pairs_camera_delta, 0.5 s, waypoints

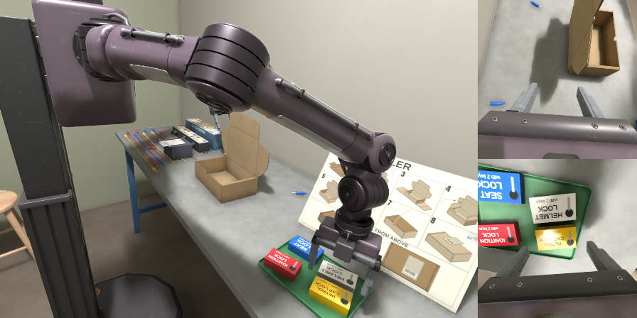R 213 252 538, -7 92 38, 83 26 -49, 100. L -63 -159 1206, 25 95 -17, -85 13 -51, 68. Base. Camera 1303, 7 -92 -38

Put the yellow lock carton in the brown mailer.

R: position x=-4 y=+44 z=+21 rotation rx=+0.5 ry=+0.2 rz=-0.5 | L: position x=+0 y=+0 z=+0 | base forward=+0 left=+0 turn_left=+0.0
